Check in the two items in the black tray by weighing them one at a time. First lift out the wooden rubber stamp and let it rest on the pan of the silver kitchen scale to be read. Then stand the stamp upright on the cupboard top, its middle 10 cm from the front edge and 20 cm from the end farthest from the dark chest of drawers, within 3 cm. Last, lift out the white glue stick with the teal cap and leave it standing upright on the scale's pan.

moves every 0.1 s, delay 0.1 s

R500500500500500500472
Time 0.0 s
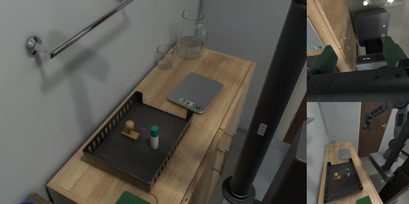C543 R629641458500600500587500451094e614561381

R494501498
R483503496
R469506492
R457509489
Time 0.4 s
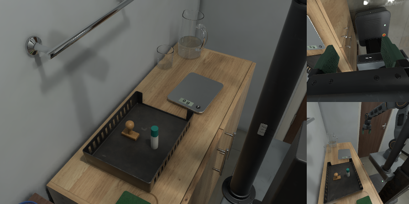C543 R624642457500600500587500451082e614560380

R450511487
R446511487500499500500
R446511487
R445511487
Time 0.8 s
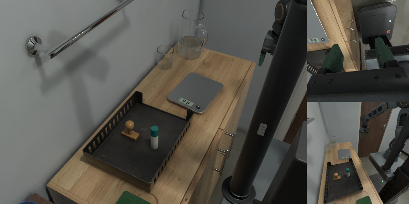C543 R602647452501600500588500452066e609559376

R445511487
R446511487
R447511486500499501500
R446511486
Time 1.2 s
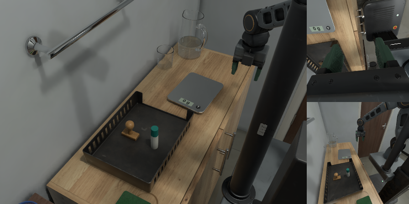C543 R579651447501600500588499452066e604560377

R446511487
R446512488
R446512487
R445511487500499500500
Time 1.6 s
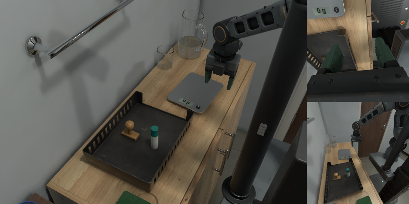C543 R556656441501600500588500453066e597562380

R445511487
R445511487499499501500
R446511487
R446511488
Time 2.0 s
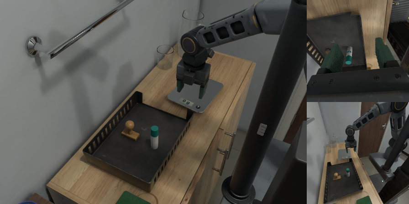C543 R532661435501600500589499454066e585566384

R445512487
R445512487
R445513487500499501500
R446515487
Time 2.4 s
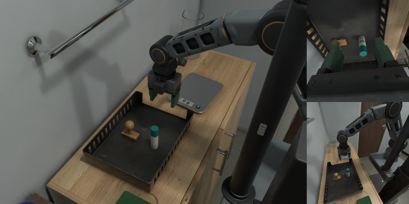C543 R509666430501600500589499454066e571574387

R449518488
R452520489
R461519491
R473516494
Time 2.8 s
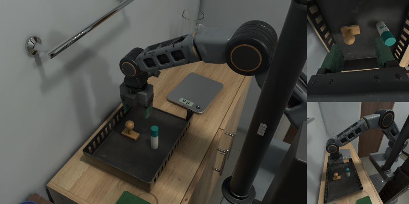C543 R488674425501600500589499455066e557587388

R485510498
hold
hold
hold
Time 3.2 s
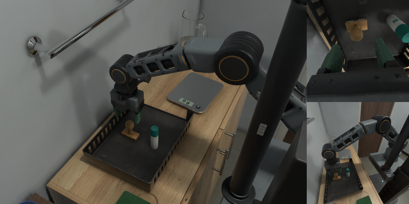C543 R482677424500600500589500455066e551594388

R500501500
R500509501
R501518502
R501525503
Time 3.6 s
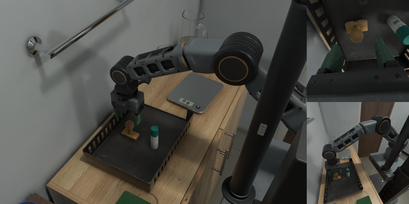C543 R482680424500600500589500455066e551595388

R500528502
R500526500
R500522500500500500460
R500515500501500500460
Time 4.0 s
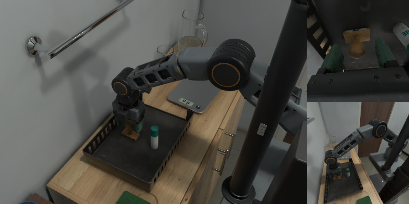C543 R482691425500600499589500455066e548600390

R501510500500500500460
R500504500
R500501500
R500500500500500500460
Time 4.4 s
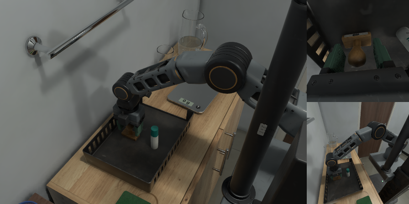C543 R482695425500600499589500455054e547603391

R500500500500500500460
R500500500500500500460
hold
hold
